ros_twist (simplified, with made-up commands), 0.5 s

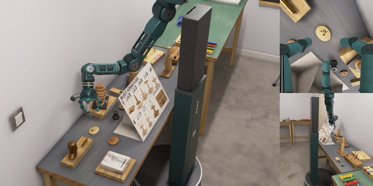R 293 452 140, -3 2 -100, 49 -87 -3, 67, tips 0 -43 153, 36 21 152, -36 21 152. Base. Camera -726 1691 1409, 40 -71 -58, -87 -49 0

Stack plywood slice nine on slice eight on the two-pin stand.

twist: {linear: {x: -0.041, y: 0.011, z: -0.139}, angular: {x: -0.05, y: -0.04, z: -0.02}}
gripper: {position: 0.067}
thumb: {thumb_x: 0.000, thumb_y: 0.000, thumb_z: 0.000}
index: {index_x: 0.000, index_y: 0.000, index_z: 0.000}
middle: {middle_x: 0.000, middle_y: 0.000, middle_z: 0.000}
cmd_vel: {linear: {x: 0.000, y: 0.000}, angular: {z: 0.000}}
